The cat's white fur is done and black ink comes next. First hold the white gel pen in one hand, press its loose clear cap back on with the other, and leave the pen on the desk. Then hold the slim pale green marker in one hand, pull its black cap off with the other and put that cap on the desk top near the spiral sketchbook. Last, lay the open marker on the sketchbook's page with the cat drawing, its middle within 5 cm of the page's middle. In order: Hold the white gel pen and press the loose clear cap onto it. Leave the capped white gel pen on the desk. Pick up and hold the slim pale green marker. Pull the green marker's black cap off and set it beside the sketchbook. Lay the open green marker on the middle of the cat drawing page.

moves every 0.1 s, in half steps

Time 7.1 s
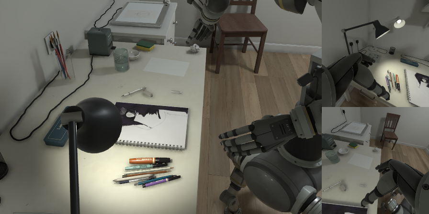C537 R528608499452588502539520590081t513490603i518589604m503590605r489590602l476588586e544521537 L543605370457567560584505555081t513510603i518411604m503411605r489410602l476412586e647621369

hold
R500506500 L500508500
R497522499501500497500e490524497 L499528498501500497500e501520491
R497542499e485546499 L497548499e500542483
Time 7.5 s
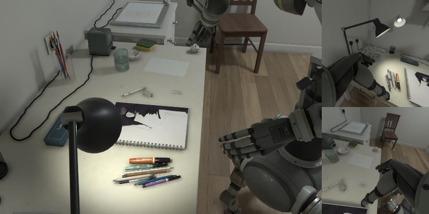C537 R528611499453588502539519590081t513490603i518589604m503590605r489590602l476588586e543523537 L544609370458568560584504555081t513510603i518411604m503411605r489410602l476412586e648622368

R497556497501500497500e482562502 L495560498501500497500e502554480
R494560496503500497500e475564494 L497554499e502552482
R495564498506500494500e466560480 L503546501e502550482
R494570496509500489500e460558471 L502540499e500548481
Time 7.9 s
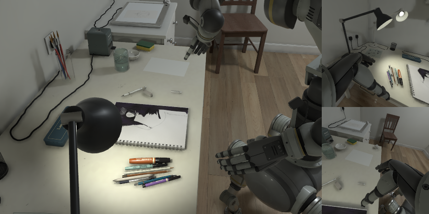C537 R527625498456590505540514591081t513490603i518589604m503590605r489590602l476588586e537536535 L543621370458568560584503555081t513510603i518411604m503411605r489410602l476412586e648634364

R494566494509500489500e463554473 L499532498501500502500e495546479
R497544497506500492500e476544487 L500514500499500503500e491542474
R500516500 L503494503e493518479
L503490503499500503500e499502490
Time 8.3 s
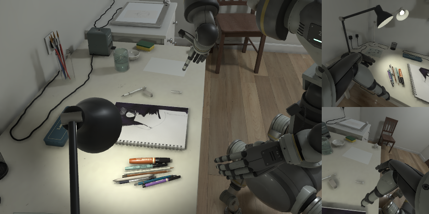C537 R526633497461592508540509591081t513490603i518589604m503590605r489590602l476588586e532545532 L543623370457568560584505555081t513510603i518411604m503411605r489410602l476412586e647642360

Le502496499
hold
hold
hold
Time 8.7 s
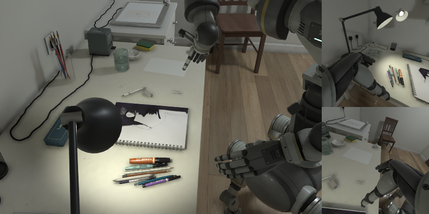C537 R527633498461592508540509591081t513490603i518589604m503590605r489590602l476588586e532545532 L543623370457567560584505555081t513510603i518411604m503411605r489410602l476412586e647641360

Ri499500500m500492500r500497501
Ri497500500m500471494r500480500l501490505
Ri496500500m501454476r501451484l504464503
Ri496500500m502459464r502450462l506447484
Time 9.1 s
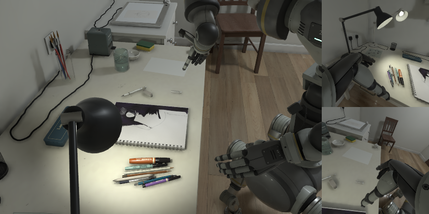C537 R527633498461592508540509591067t513490603i514589604m503549590r490551595l479562592e532545532 L543623370457567560584505555081t513510603i518411604m503411605r489410602l476412586e647641360

Rm502478468r502469457l504459461
Rr501491473l502483464
Rm500498493l500499480
Rm500500496
